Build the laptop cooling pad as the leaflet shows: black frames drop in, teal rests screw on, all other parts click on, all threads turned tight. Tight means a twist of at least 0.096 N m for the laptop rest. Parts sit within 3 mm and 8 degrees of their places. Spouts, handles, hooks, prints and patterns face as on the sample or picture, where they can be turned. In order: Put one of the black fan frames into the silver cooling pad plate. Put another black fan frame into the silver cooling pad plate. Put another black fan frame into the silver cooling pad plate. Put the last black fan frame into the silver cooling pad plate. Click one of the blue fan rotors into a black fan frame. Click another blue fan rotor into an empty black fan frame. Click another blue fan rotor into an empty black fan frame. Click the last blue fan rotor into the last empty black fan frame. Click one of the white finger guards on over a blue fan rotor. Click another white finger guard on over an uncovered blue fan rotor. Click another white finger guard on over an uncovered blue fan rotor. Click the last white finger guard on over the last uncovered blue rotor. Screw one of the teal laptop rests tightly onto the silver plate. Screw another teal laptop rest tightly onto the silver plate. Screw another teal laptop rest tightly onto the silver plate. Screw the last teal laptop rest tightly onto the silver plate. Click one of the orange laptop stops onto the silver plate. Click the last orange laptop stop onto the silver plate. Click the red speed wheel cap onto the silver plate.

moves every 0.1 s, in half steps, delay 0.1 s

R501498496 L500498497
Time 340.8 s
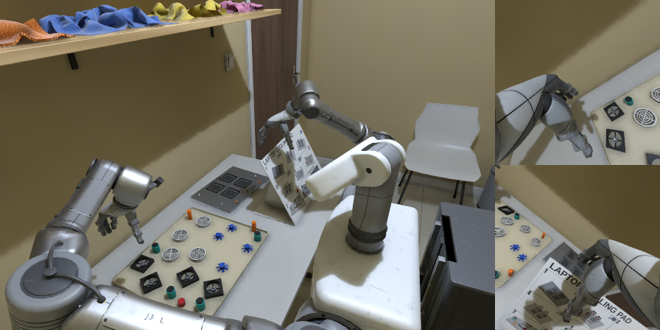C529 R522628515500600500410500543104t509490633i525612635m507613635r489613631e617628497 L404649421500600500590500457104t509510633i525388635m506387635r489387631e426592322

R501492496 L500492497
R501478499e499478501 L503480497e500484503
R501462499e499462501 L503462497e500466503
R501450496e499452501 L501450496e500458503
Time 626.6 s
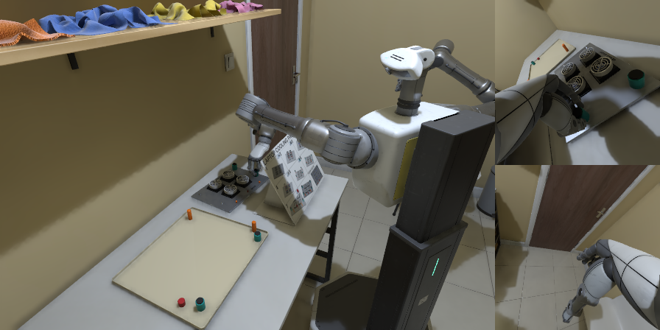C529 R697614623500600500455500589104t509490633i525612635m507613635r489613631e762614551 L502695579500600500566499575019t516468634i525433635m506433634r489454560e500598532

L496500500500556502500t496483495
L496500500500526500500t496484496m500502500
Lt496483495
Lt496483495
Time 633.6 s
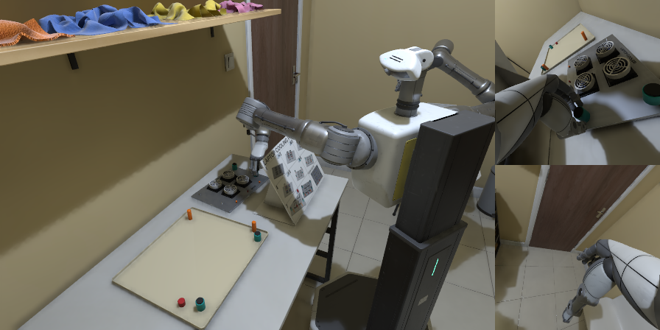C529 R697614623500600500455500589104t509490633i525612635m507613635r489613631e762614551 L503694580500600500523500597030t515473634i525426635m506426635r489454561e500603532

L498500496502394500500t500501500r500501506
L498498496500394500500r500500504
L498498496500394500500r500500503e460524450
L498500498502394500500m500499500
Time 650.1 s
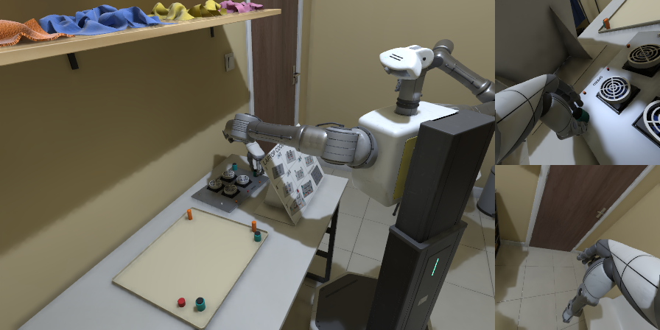C529 R697614623500600500455500589104t509490633i525612635m507613635r489613631e762614551 L503695579499600500430500572032t515474634i526426635m507425635r489456570e492614523

L500498498502394498500
L500498498502398500500
L500498496502412500500
L500498496504432498500e472486438
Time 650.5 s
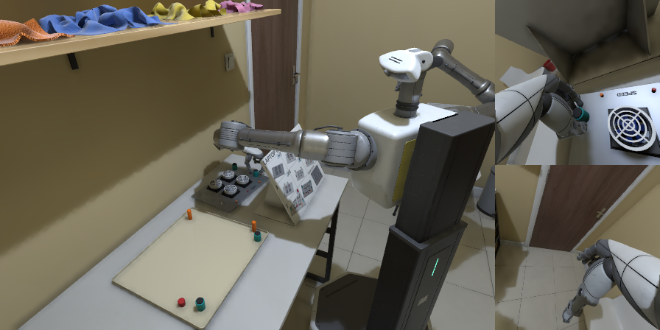C529 R697614623500600500455500589104t509490633i525612635m507613635r489613631e762615551 L502695579499600498400499501032t515474634i526426635m507425635r489457571e480613505

L500498496504462498500
hold
L500500498502498500500
hold
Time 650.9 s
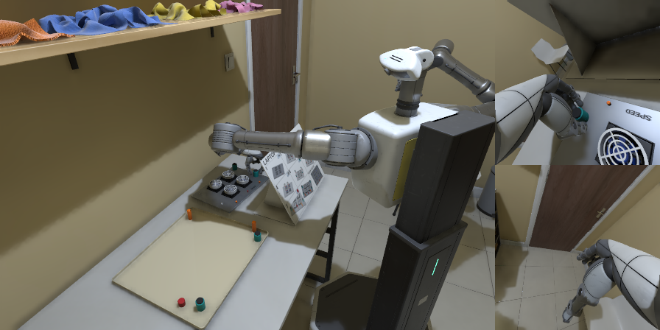C529 R697614623500600500455500589104t509490633i525612635m507613635r489613631e762614551 L502695579500600499405500469032t515474634i526426635m507425635r489457571e477611497

hold
Lt500499500i500501500m500502500
L502498500t501496500i500504500m500505500
Lt501492500
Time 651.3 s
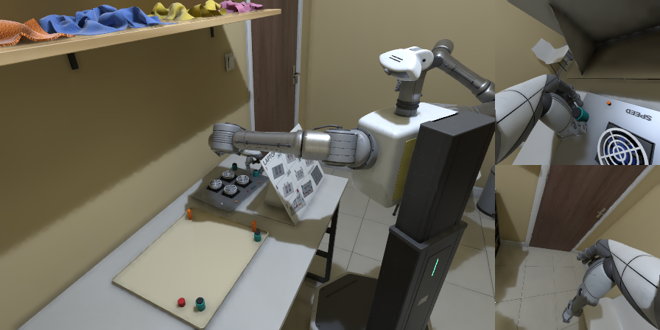C529 R697614623500600500455500589104t509490633i525612635m507613635r489613631e762614551 L502695579500600500405500468032t515474634i526426635m507425635r489457571e476611496

Lt501496500i500504500m500505500
Lt500500501i499505500m500505500
Lt500502500
L500498498500506500500t500495499i499501500m500502499
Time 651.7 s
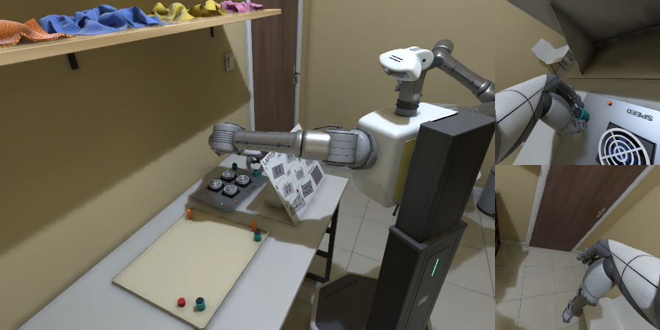C529 R697614623500600500455500589104t509490633i525612635m507613635r489613631e762614551 L503695579500600500405500469023t515470634i526431635m507431635r489457571e477611497

L498498498500518500500t501489497i500502499m500502498r500500497
L498498498500542500500t501487496i499504498m500504497
L500498498500564500500t501489497m500505498r500500497
L502498498500584500500t501488497i499507498m500508498r500500497
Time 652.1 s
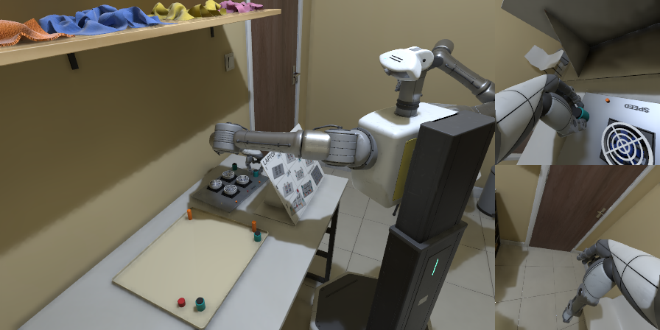C529 R697614623500600500455500589104t509490633i525612635m507613635r489613631e762614551 L502695579500600500401500484020t516468634i526431635m507431635r489457569e478612501

L502498498500598502500t501487497i499508498r500500497
L502498498500604502500t501485496i499509498m499509497r500500497
L500498498498604502500t501484496r500499497
L500498498498604502500t501484496r500499497
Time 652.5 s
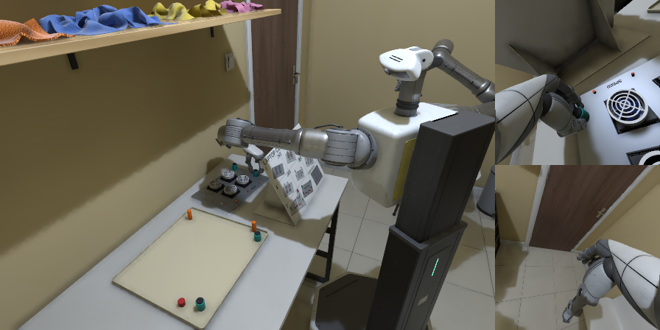C529 R697614623500600500455500589104t509490633i525612635m507613635r489613631e762614551 L502695579501600501414500551019t516468634i525432635m507432635r489457565e488614517

L500498498498604502500t501484496r500499497
L500498498500606502500t501484495e542468552
L500498498500604502500t501484495r500499498
L500498496500604502500t500484495
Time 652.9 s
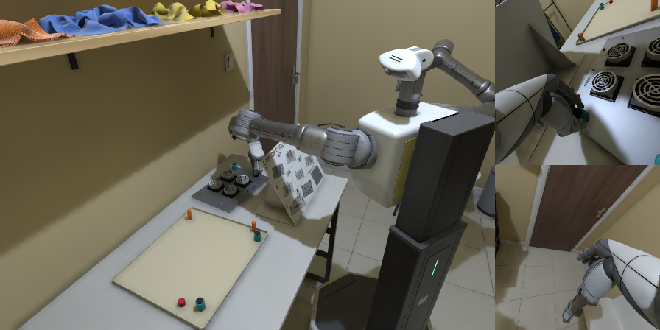C529 R697614623500600500455500589104t509490633i525612635m507613635r489613631e762614551 L502695579501600501476500597019t516468634i525432635m506433635r489455562e497610529

L500498496500606502500t500484495r499499499
L500498498498606502500t500484495r499499499
L500498498498602502500t500484495
L500498496500586500500t500484495
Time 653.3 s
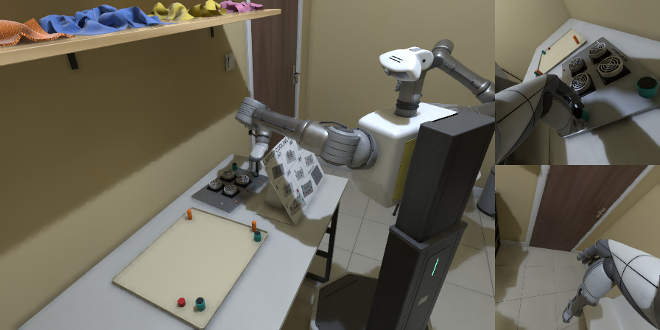C529 R697614623500600500455500589104t509490633i525612635m507613635r489613631e762614551 L502695579500600500552500586019t516468634i525432635m506433635r489454560e500600532

L500498496500566500500t500484495
L500498498500538500500t500484495
Lt500484495
Lt500484495
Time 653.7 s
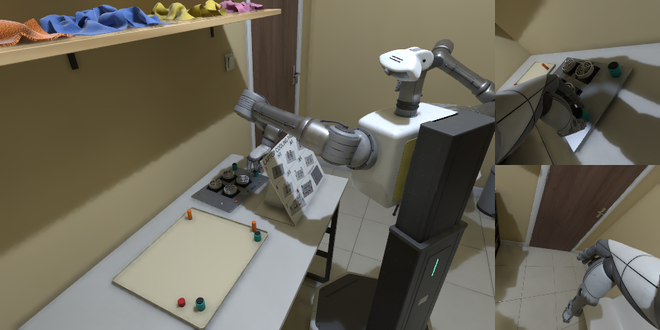C529 R697614623500600500455500589104t509490633i525612635m507613635r489613631e762614551 L503695579500600500586500550019t516468634i525432635m506433635r488454560e499593530

Lt499484495
Lt499488497i499506498m500506498
Lt500496499i500502499m500502499
Lt500501500i500499500m500499500
hold
L500498496500496500500t500501500i500499500m500499500
L500500496500470500500t500501500i500499500e508512510
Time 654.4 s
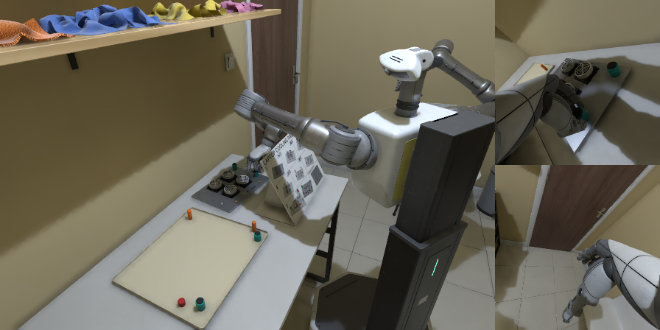C529 R697614623500600500455500589104t509490633i525612635m507613635r489613631e762614551 L503695579500600500586500550022t515469634i526431635m506431636r488454560e499593530

L498500498500438500500t500503500i500497500m500497500
L498500498500414500500t499505500i500494500m500495500r500501503
L500500498502400500500t499504500i500495500r500501506
L498498496502396500500t500502500i500497500r500501507
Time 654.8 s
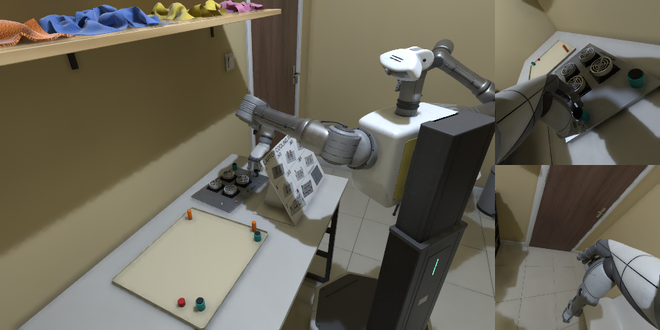C529 R697615623500600500455500589104t509490633i525612635m507613635r489613631e762614551 L503695579500600500551500586030t515473634i526426635m506427636r488454561e500598532

L498498496500396500500m501499500r501501506
L498500496500394498500r501501505
L498500498502394498500r501501504
L498500496502394500500
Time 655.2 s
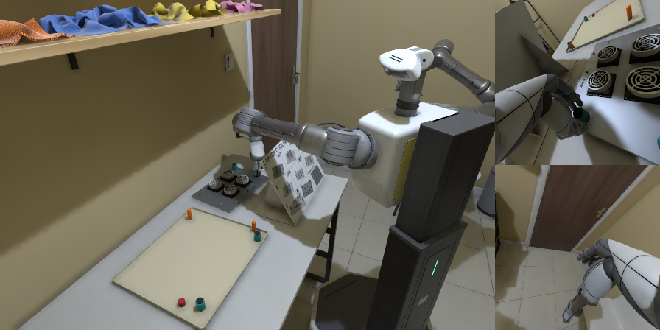C529 R697614623500600500455500589104t509490633i525612635m507613635r489613631e762614551 L503695579500600500473500596033t515474634i526425635m507426636r489456569e498609530

L498500496500396500500e462524450
L498500496502396500500
L498498496502394500500
L498496496502394498500
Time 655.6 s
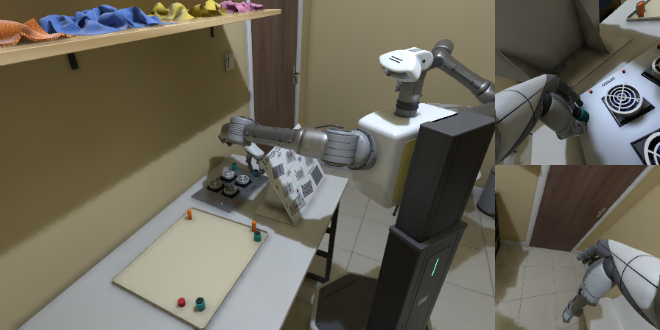C529 R697614623500600500455500589104t509490633i525612635m507613635r489613631e762615551 L503695579499600499412499548033t515474634i526425635m507425636r490456571e489615519

L500498496504396498500e448490412
L500498496504412498500
L500498496502432498500
L500498498502462500500
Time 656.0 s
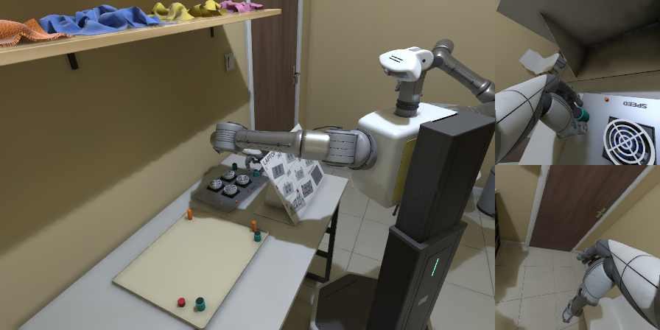C529 R697614623500600500455500589104t509490633i525612635m507613635r489613631e762614551 L502695579500600499402500479033t515474634i526425635m507425636r490456571e479612501

hold
hold
L502500496502500500500
hold
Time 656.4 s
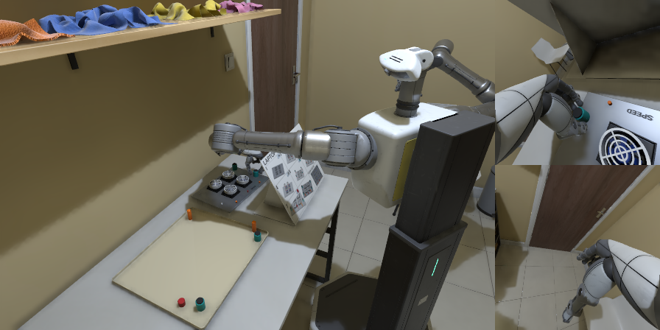C529 R697614623500600500455500589104t509490633i525612635m507613635r489613631e762614551 L502695579500600499405500468033t515474634i526425635m507425636r490456571e477611497

hold
Lt500498500i500502500m500502500
Lt501495500i500505500m500506500
L500498496i500505500
Lt501496500i500505500m500506500
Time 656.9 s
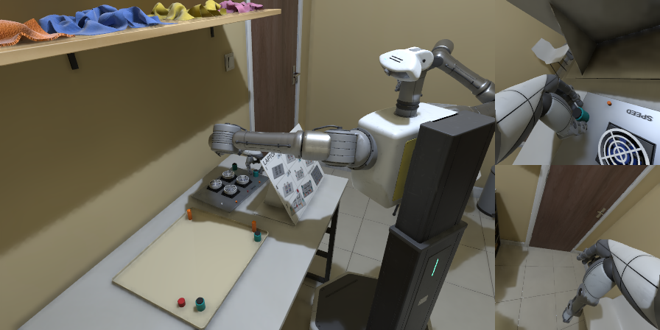C529 R697614623500600500455500589104t509490633i525612635m507613635r489613631e762614551 L503695579500600500405500468029t515472634i526427636m507427636r490456571e476611496

Lt501496500i500505500m500501500
Lt500497499i500501499m500503498
L500500498500508500500t501492498i499503499m499505498r500500498
L500500498500518500500t501489497i499504498m499507497r500500497
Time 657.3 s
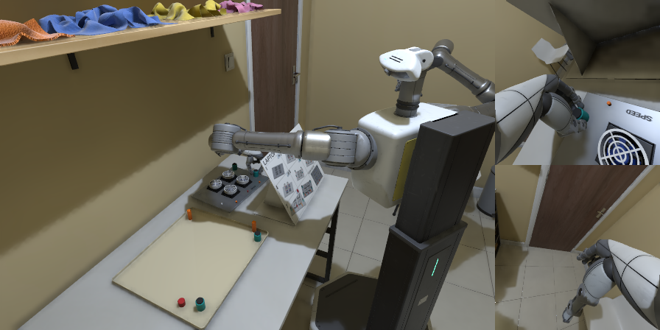C529 R697614623500600500455500589104t509490633i525612635m507613635r489613631e762614551 L503695579500600500405500468022t515470634i526432635m507430636r490456571e476611496

L500498498500540500500t501490497
L500498498500564500500t501489497m500507498r500500497
L500498498500584500500t500490497r500500497
L502498498500598500500t500488497i500505499
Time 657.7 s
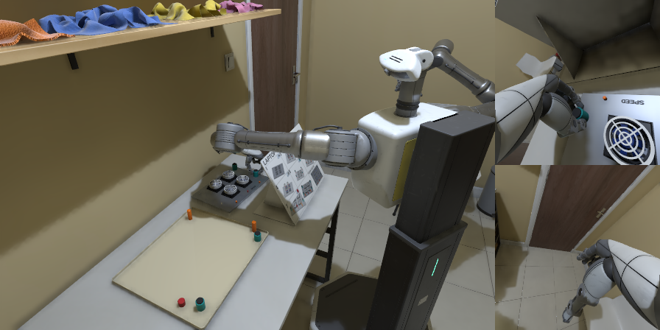C529 R697614623500600500455500589104t509490633i525612635m507613635r489613631e762614551 L502695579500600500400500498020t515468634i525432635m506432635r490456568e480613504

L502498498500604502500t500486497i499506499m500508497r500500497
L502498498498604502500t501484496m500508497r500499497
L502498498498604502500t501484495
L502498498498604502500t501484495r499499497e552476562
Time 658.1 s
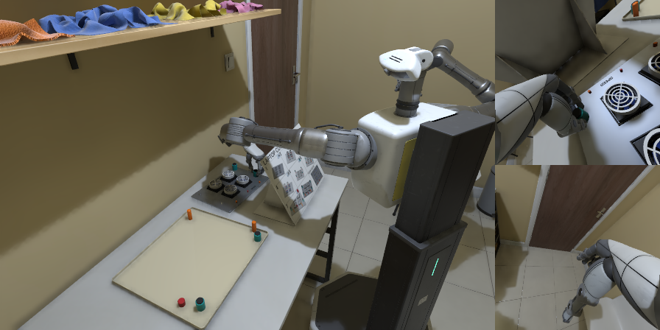C529 R697614623500600500455500589104t509490633i525612635m507613635r489613631e762614551 L502695579500600501426500567020t515469634i525433635m507432635r490456564e490614521

L502498498498606502500t500484495
L502498496498606502500t500484495r499499498
L502498496500604500500t500484495
L502498496500604500500t500484495r500499499
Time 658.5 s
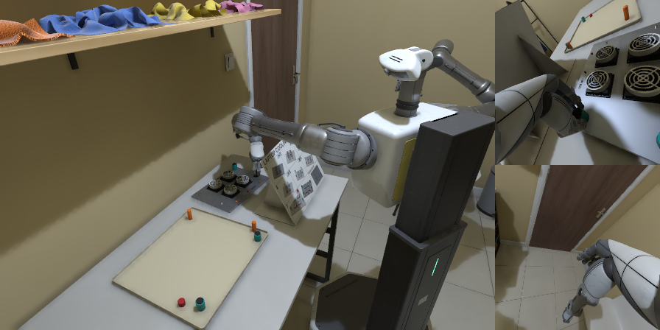C529 R697615623500600500455500589104t509490633i525612635m507613635r489613631e762614551 L502695579500600500495500600019t515469634i525433635m507432635r489455561e498608530

L502498496500604502500t500484495
L502498496500602502500t500484495
L502498494500588500500t500484496
L502498494500568500500t500484496e500468496
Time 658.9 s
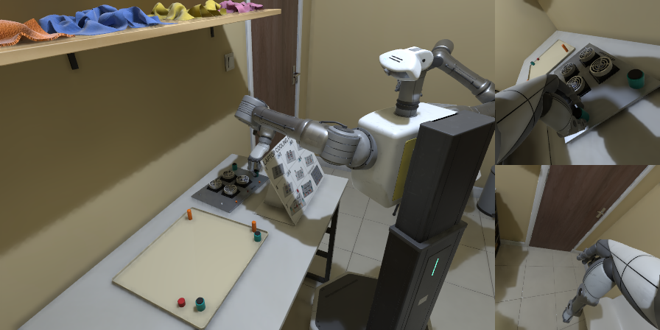C529 R697614623500600500455500589104t509490633i525612635m507613635r489613631e762614551 L502695579500600500566500575019t515468634i525433635m507432635r489454560e499598531

L502498494500538500500t500484496
L502498494500514500500t499484495
Lt499485495m500509496
Lt499485495
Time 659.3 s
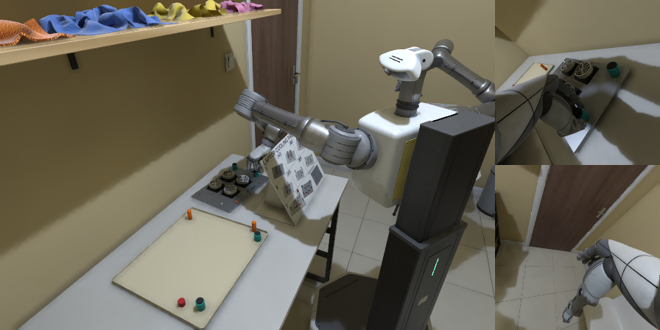C529 R697614623500600500455500589104t509490633i525612635m507613635r489613631e762614551 L503695579500600500587500550019t516468634i525433635m507432636r489454560e499593530

Lt499488497i500505499m500507498
Lt500496499i500502499m500502499
Lt500500501i500499500m499500500
Lt500501500m500499500
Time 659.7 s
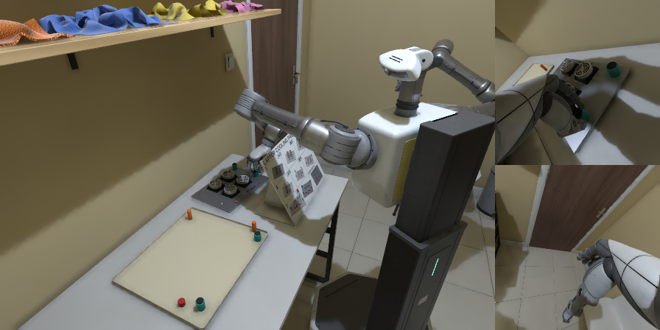C529 R697614623500600500455500589104t509490633i525612635m507613635r489613631e762614551 L502695579500600500587500550020t515469634i526433635m507432636r489454560e499592530

L500498496500494498500i499499500m500499500
L500498496500468500500t500500499i499499500m500498500
L500498496500438500500t500502500i500497500m500497500
L500500498500416500500t499504500i500494500m500494500r500501503
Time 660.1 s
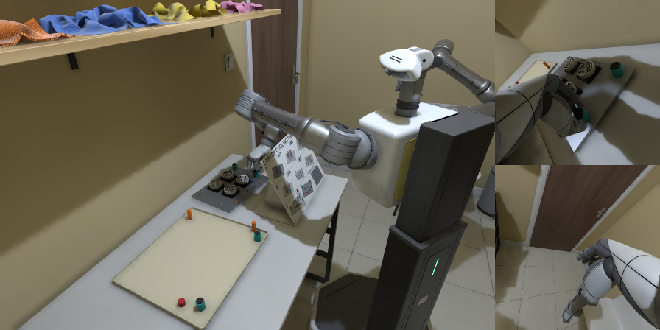C529 R697614623500600500455500589104t509490633i525612635m507613635r489613631e762614551 L503695579500600500581500558024t515471634i525431635m507430636r489454560e499594530

L498500500500400500500t499505500r500502506
L498500498500394500500t500502500i500497500r500502508
L498500496502394500500r501502507
L500500496502396500500r500501505
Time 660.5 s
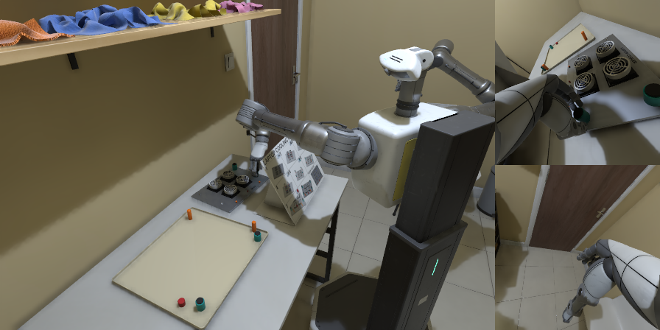C529 R697614623500600500455500589104t509490633i525612635m507613635r489613631e762614551 L503695579499600499523501597034t514475634i525425635m507425636r489456566e500604532

L498500496502396498500t500499500r500500503
L498500496502394498500e468532464
L498500496502394500500
L498498496502394500500
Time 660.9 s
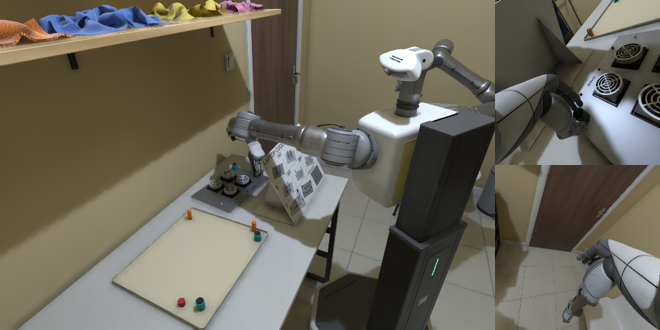C529 R697614623500600500455500589104t509490633i525612635m507613635r489613631e762614551 L503695579500600499446500584033t515474634i525425635m507425636r489456571e494613526

L498498496502394498500
L498498498502394498500
L500498496502396500500
L500498496504412500500e460484418
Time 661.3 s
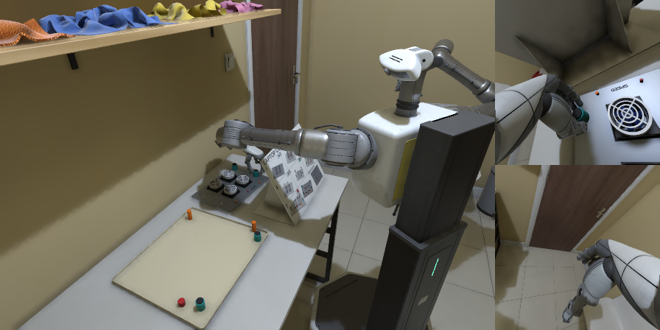C529 R697614623500600500455500589104t509490633i525612635m507613635r489613631e762614551 L502695579499600499402500520033t515474634i525425635m507424636r489456571e483614510

L500498496504432498500
L500498498504462498500
hold
L500498498502498500500
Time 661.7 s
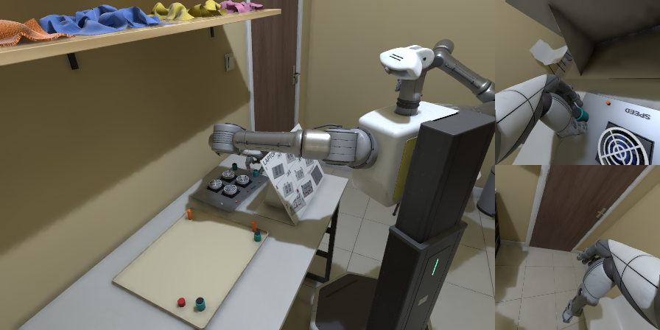C529 R697614623500600500455500589104t509490633i525612635m507613635r489613631e762614551 L503695579500600499405500469033t515474634i525425635m507424636r489456571e477612497

hold
hold
L502498498t500499500i500502500m500503499
L502500500t501495500i500505500m500506499
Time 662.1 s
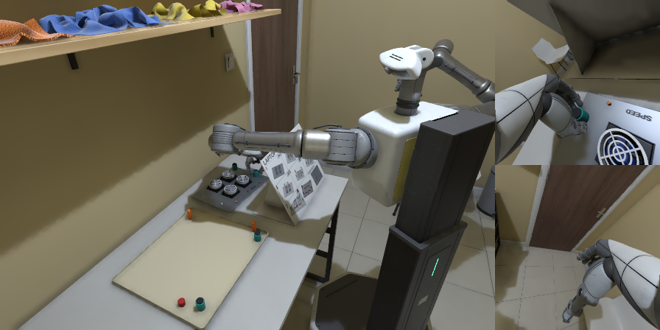C529 R697614623500600500455500589104t509490633i525612635m507613635r489613631e762614551 L502695579500600500405500468033t515474634i525425635m507424636r489456571e476611496

L500500500
Li500505500m500505500
Lt500501500i500505500m500504500
Lt500498500i500501500m500501500
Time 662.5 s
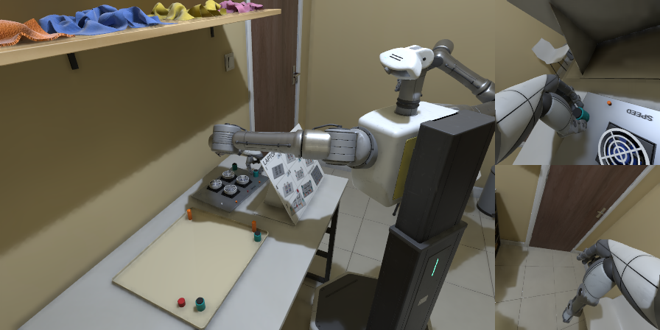C529 R697614623500600500455500589104t509490633i525612635m507613635r489613631e762614551 L502695579500600500405500468023t515470634i525430635m507430635r489456571e476612496

L500498498500508500500t501491498i500503499m500502499r500500499
L500498498500518500500t501485496i499506498m500505498r500500497
L500498498500540500500t501484495i499507497m500507497
L502498498500564500500t501484495i499509497m499508497r500500497
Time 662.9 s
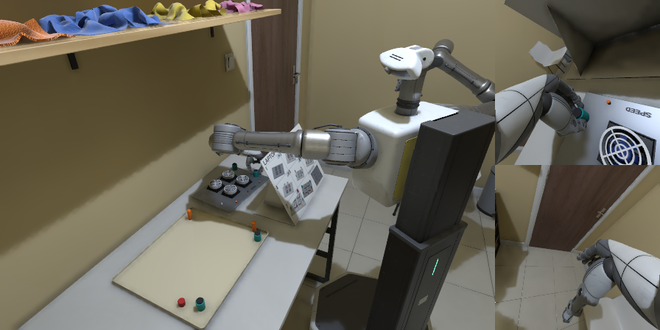C529 R697614623500600500455500589104t509490633i525612635m507613635r489613631e762614551 L502695579500600500403500474021t515468634i526432635m507431635r489456570e477612498

L502498498500586500500t501484496r500500497
L502498498500598502500t501484496i499508498r500500497
L502498498500604502500t501484495r500499497
L502498498498606502500t501484495r500499497
